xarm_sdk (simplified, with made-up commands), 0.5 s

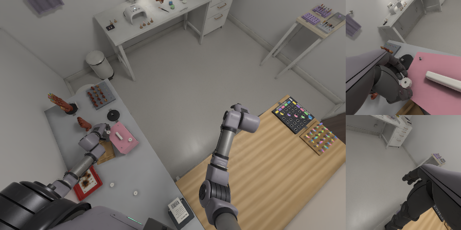R 597 -185 315, 0 0 -100, 100 0 0, 96, tips 15 -12 123, 26 105 124, 5 106 125, -16 106 122, -40 102 103. L 257 519 133, -1 -1 -100, -85 -53 1, 32, tips 15 -24 125, 23 -71 126, 5 -70 125, -11 -40 66, -27 -38 59. Base. Camera 212 21 1052, 34 14 -93, 38 -93 0
right.set_servo_cartesian([597.0, -184.6, 314.7, -180.0, 0.0, 90.0])
right.set_gripper_position(850)
right.move_thumb(15.0, -12.0, 123.1)
right.move_index(25.9, 105.4, 124.4)
right.move_middle(5.0, 106.3, 125.3)
right.move_ring(-16.1, 106.2, 121.7)
right.move_little(-39.7, 102.0, 103.2)
left.set_servo_cartesian([256.9, 519.2, 133.5, 179.5, -0.2, -58.1])
left.set_gripper_position(280)
left.move_thumb(14.9, -23.6, 124.7)
left.move_index(22.6, -70.7, 125.7)
left.move_middle(5.0, -69.8, 125.1)
left.move_ring(-11.3, -40.3, 65.9)
left.move_little(-27.1, -37.8, 59.3)
base.move(0.0, 0.0, 0.0)

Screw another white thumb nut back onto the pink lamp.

right.set_servo_cartesian([597.2, -184.7, 314.7, -180.0, 0.0, 90.0])
left.set_servo_cartesian([258.1, 520.5, 132.6, 179.7, -0.1, -0.8])
left.set_gripper_position(282)
left.move_thumb(14.8, -23.7, 124.7)
left.move_index(22.9, -70.3, 125.7)
left.move_middle(5.0, -69.5, 125.1)
left.move_ring(-11.5, -40.4, 65.4)
left.move_little(-27.1, -37.8, 59.4)
base.move(0.0, 0.1, 0.0)
